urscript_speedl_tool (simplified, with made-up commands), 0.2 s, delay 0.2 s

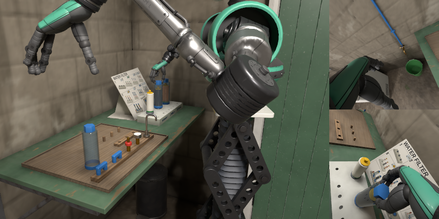R -37 321 1620, 0 100 -1, -93 -1 -37, 36, tips 15 21 124, 24 72 125, 6 72 125, -10 40 66, -21 39 59. L -205 80 536, 0 100 0, 100 0 -8, 96, tips 15 12 123, 21 -106 124, 4 -106 125, -13 -107 122, -28 -104 102. Base. Camera 542, 0 30 95, 100 -1 0

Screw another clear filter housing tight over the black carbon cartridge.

right: speedl(in_tool([-0.001, 0.000, 0.003, -0.01, -0.01, 1.71]), a=5)
right: rq_move(207)
right: set_thumb([0.004, 0.077, -0.018])
right: set_index([-0.004, -0.034, -0.006])
right: set_middle([0.000, -0.019, -0.008])
right: set_ring([0.000, 0.002, -0.012])
right: set_little([0.001, 0.001, -0.011])
left: speedl(in_tool([0.000, 0.000, 0.000, 0.00, 0.00, 0.00]), a=5)
left: rq_move(0)
left: set_thumb([0.000, 0.000, 0.000])
left: set_index([0.000, 0.000, 0.000])
left: set_middle([0.000, 0.000, 0.000])
left: set_ring([0.000, 0.000, 0.000])
left: set_little([0.000, 0.000, 0.000])
set_base([0.000, 0.000, 0.00])
